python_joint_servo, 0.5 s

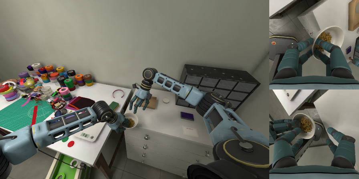R joints 54 55 -50 89 94 -93 102, 488 -260 163, -10 39 -91, 24 -88 -41, 67, tips 18 -42 131, 19 42 131, -19 43 131, -19 -42 131. L joints 82 4 -100 80 -98 54 3, 457 -146 107, 10 -39 -91, 23 -89 40, 0, tips 18 8 130, 19 -7 130, -19 -7 131, -19 8 131. Torso joints 730. Camera 130 -43 642, 69 -37 -62, -48 -88 0
right.servo_j([0.951, 0.964, -0.877, 1.546, 1.637, -1.631, 1.788])
right.gripper.move(0.067)
right.move_thumb(0.018, -0.042, 0.131)
right.move_index(0.019, 0.042, 0.131)
right.move_middle(-0.019, 0.043, 0.131)
right.move_ring(-0.019, -0.042, 0.131)
left.servo_j([1.429, 0.067, -1.745, 1.404, -1.708, 0.950, 0.052])
left.gripper.move(0.000)
left.move_thumb(0.018, 0.008, 0.130)
left.move_index(0.019, -0.007, 0.130)
left.move_middle(-0.019, -0.007, 0.131)
left.move_ring(-0.019, 0.008, 0.131)
torso.move(0.730)

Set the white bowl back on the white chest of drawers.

right.servo_j([0.901, 0.954, -0.894, 1.563, 1.609, -1.572, 1.792])
right.gripper.move(0.049)
right.move_thumb(0.018, -0.032, 0.131)
right.move_index(0.019, 0.033, 0.131)
right.move_middle(-0.019, 0.034, 0.131)
right.move_ring(-0.019, -0.032, 0.131)
left.servo_j([1.429, 0.067, -1.744, 1.405, -1.708, 0.950, 0.053])
left.move_thumb(0.019, -0.010, 0.120)
left.move_index(0.017, 0.021, 0.112)
left.move_middle(-0.021, 0.021, 0.113)
left.move_ring(-0.021, -0.021, 0.112)
